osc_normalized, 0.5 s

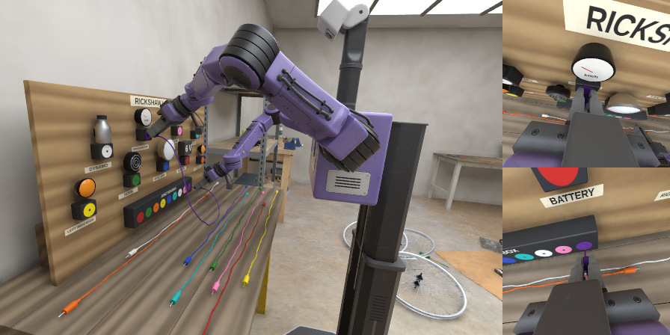R 620 -200 85, 77 -1 -64, -2 -100 0, 12. L 660 90 351, 77 -1 -64, -2 -100 0, 12. Base. Camera 192 827 435, 17 -96 -22, -98 -19 6

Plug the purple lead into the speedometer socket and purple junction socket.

[0.167, 0.002, -0.003, 0.000, 0.000, 0.000, 1.00, 0.030, 0.000, -0.002, 0.000, 0.000, 0.000, 0.99, 0.000, 0.000, 0.000]
